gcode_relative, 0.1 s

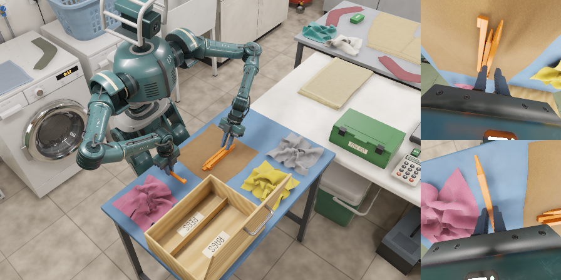R 306 -178 856, 0 1 -100, 0 100 1, 12. L 405 81 867, -1 -49 -87, 100 -2 0, 17. Base. Camera 1140 -798 2084, -48 51 -72, 75 66 -4

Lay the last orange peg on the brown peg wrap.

T1 G91 G1 X2.8 Y10.3 Z0.5 A0.0 B0.0 C3.5 S8.0
T2 G91 G1 X6.0 Y7.0 Z0.7 A2.0 B-0.2 C0.0 S20.9
